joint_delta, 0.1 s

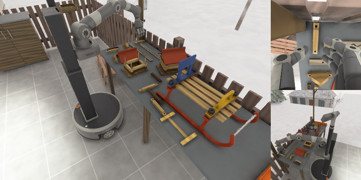R joints -19 70 10 45 -34 71 101, 785 291 113, 12 0 -99, -3 -100 0, 41, tips 0 -33 176, 30 31 178, 0 31 178, -30 31 178. Torso joints 791. Base. Camera -172 -1186 867, 37 62 -69, 85 -53 -2

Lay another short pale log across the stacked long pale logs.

R500503500498500499500498t500502500i500499500m500498500r500499500
